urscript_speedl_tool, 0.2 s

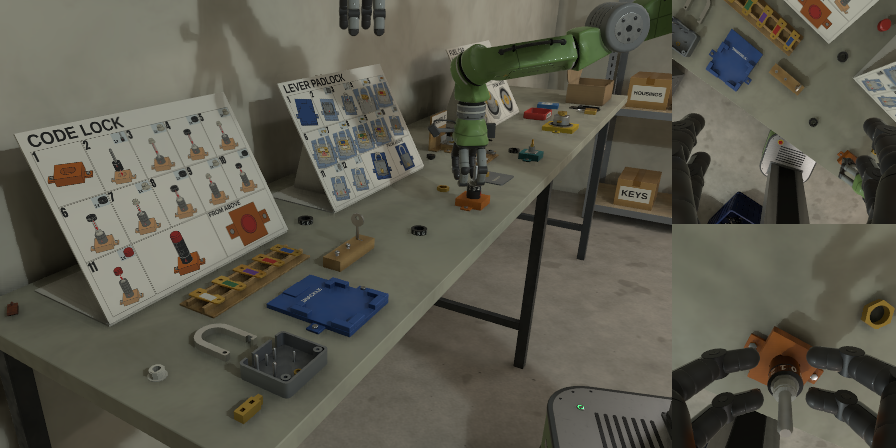R 292 405 1222, 3 100 0, 2 0 100, 34, tips 18 -25 131, 18 25 131, -18 25 131, -18 -25 130. L 38 52 941, -1 100 0, -8 0 100, 126, tips 18 74 147, 18 -74 147, -18 -74 147, -18 74 147. Base. Camera 455, 0 38 92, 100 0 0

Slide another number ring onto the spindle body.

speedl(in_tool([-0.005, 0.002, -0.114, 0.00, 0.00, 0.00]), a=5) # right
rq_move(172) # right
set_thumb([0.000, -0.005, 0.000]) # right
set_index([0.000, 0.005, 0.000]) # right
set_middle([0.000, 0.000, 0.000]) # right
set_ring([0.000, -0.005, 0.000]) # right
speedl(in_tool([0.000, 0.000, 0.000, 0.00, 0.00, 0.00]), a=5) # left
rq_move(0) # left
set_thumb([0.000, 0.000, 0.000]) # left
set_index([0.000, 0.000, 0.000]) # left
set_middle([0.000, 0.000, 0.000]) # left
set_ring([0.000, 0.000, 0.000]) # left
set_base([0.000, 0.000, 0.00])
